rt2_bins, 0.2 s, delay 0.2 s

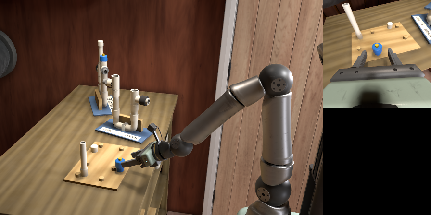R 542 -45 70, 83 -24 -50, -28 -96 0, 63. Base. Camera 296 1071 783, 11 -91 -40, -99 -14 4

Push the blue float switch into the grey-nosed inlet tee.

0 142 124 120 128 128 130 110 128 128 128
